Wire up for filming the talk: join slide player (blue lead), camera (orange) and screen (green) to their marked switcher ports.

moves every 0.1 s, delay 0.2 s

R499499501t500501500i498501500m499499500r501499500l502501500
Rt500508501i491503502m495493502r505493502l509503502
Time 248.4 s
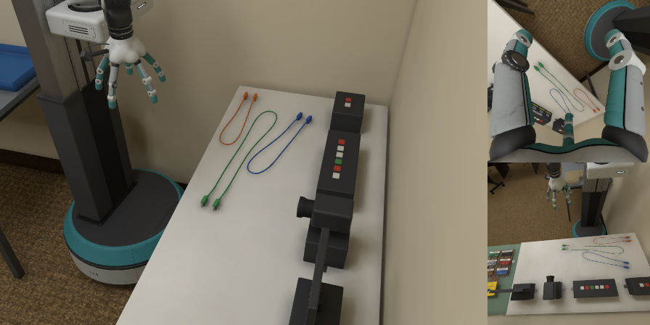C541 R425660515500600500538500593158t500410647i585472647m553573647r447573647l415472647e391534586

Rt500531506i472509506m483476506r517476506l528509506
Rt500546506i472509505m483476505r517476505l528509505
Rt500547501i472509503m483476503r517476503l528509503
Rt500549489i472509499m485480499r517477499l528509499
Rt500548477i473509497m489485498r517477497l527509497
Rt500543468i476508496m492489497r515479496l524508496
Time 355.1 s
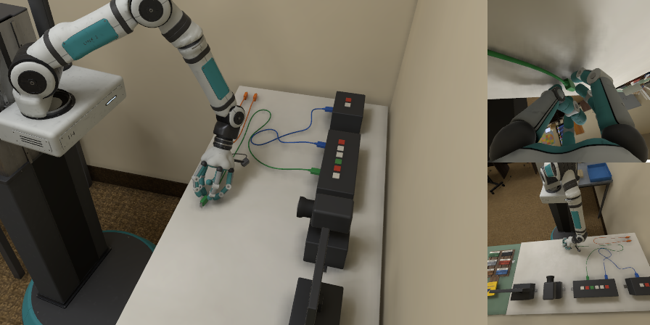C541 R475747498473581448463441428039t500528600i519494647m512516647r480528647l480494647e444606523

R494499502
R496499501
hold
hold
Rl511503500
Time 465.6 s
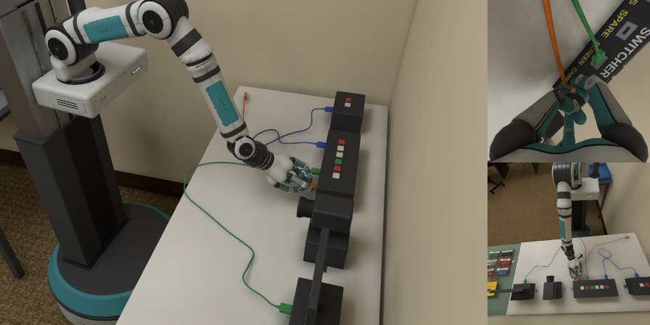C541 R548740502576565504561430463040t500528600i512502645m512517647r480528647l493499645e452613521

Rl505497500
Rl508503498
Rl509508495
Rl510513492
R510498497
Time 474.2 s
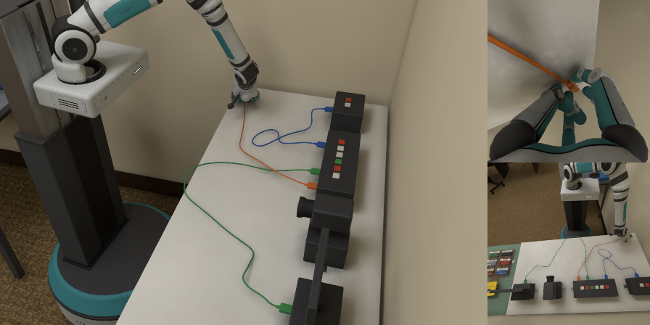C541 R503748636498581559498441581039t500528600i520494646m520528647r488516647l481494647e454610581

Ri489503500
hold
Ri492503500
hold
hold
hold
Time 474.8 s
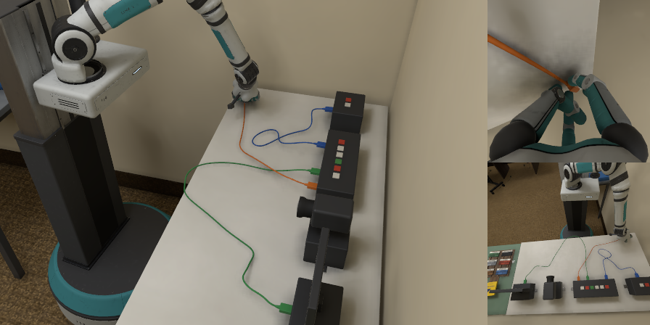C541 R503748636498581559498441581039t500528600i510497647m520528647r488516647l481494647e454610581

hold
hold
hold
R497499500
R496499500
R495499499500498500500
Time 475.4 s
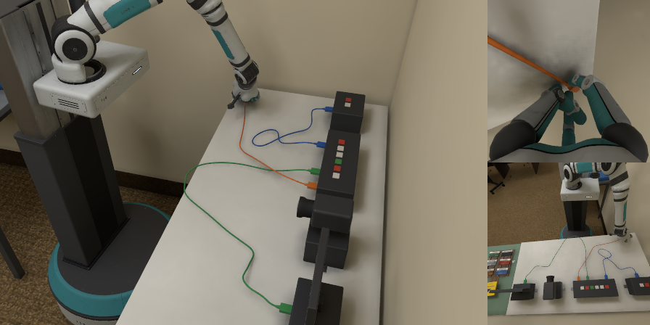C541 R503748636498581559498441581039t500528600i510497647m520528647r488516647l481494647e454610581

R495499498500497500500
R496500498500496499500
R496500499500496500500
hold
R498499499500499500500
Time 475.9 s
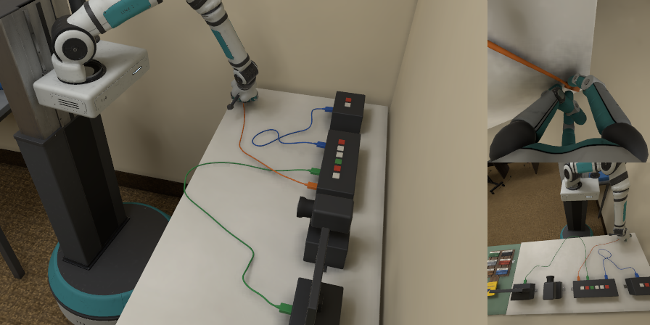C541 R501748635496581558494441581039t500528600i510497647m520528647r488516647l481494647e454609581

hold
hold
Ri498500500l505500500
Rl509501499
Rl511502499
Rl506502499
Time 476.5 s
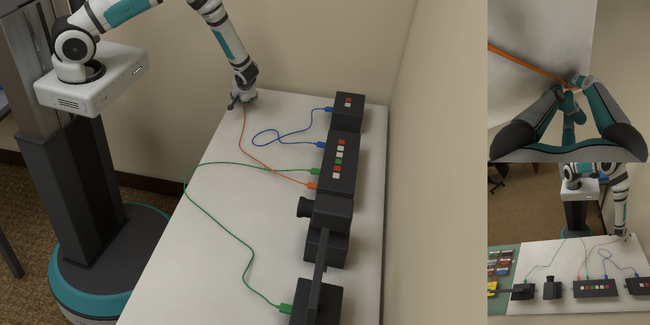C541 R501748635495581558493441581039t500528600i510497647m520528647r488516647l481494647e454610581

Rl499500500
Ri497501499l494500500
Ri496501498l490499500
Ri498501499l495499500
Rl500499500
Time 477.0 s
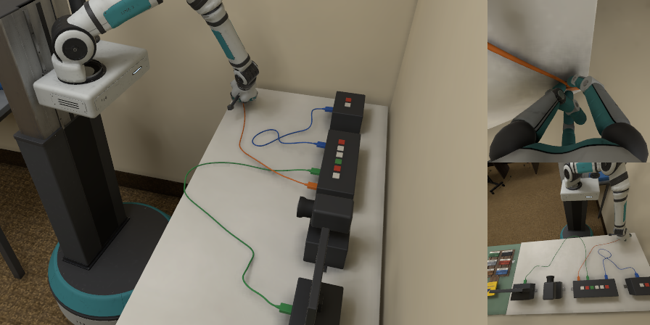C541 R501748635495581558493441581039t500528600i508497647m520528647r488516647l487495647e454610581

Ri501500500l503500500
hold
hold
hold
Ri499500499l510503499
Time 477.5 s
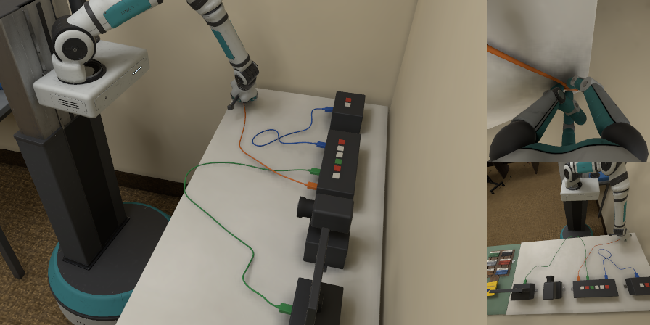C541 R501748635495581558493441581039t500528600i507498646m520528647r488516647l484495647e454610581

hold
hold
Ri497500499l512504496
Ri493500497l515505493
Ri490500496l517506491
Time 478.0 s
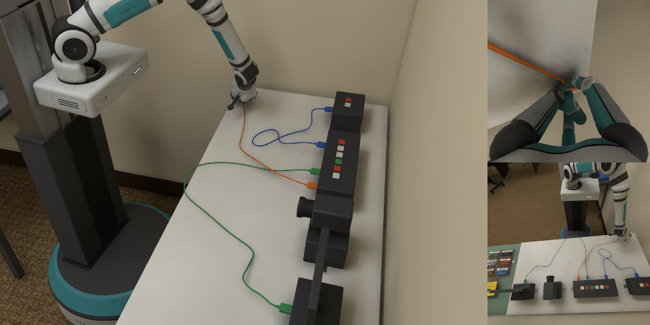C541 R501748635495581558493441581039t500528600i509498646m520528647r488516647l490497647e454610581

Ri486500493l517506489
Ri482499490l514504490
Ri480499487l507499494
hold
hold
